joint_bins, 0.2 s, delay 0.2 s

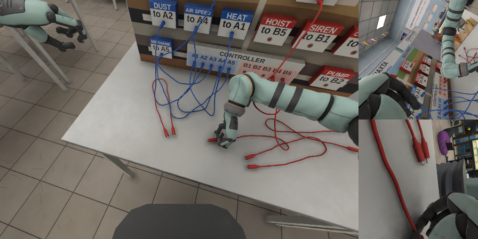R joints 67 53 -67 95 -96 106 0, 398 -129 0, -6 49 -87, -99 -12 0, 0, tips 15 32 90, 17 45 91, 5 36 60. L joints 74 96 -47 112 -44 55 98, 480 209 308, 30 -40 -87, -6 90 -44, 7, tips 15 -26 90, 15 -54 91, 6 -37 63. Torso joints 179. Base. Head 0 46. Camera 177 1 501, 52 0 -85, 0 -100 0

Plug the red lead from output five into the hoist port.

136 135 134 138 134 135 134 0 127 124 131 128 131 131 128 128 127 128 128 128 128 128 128 128 23 128 128 128 128 128 128 128 128 128 128 128 128 128 128 128
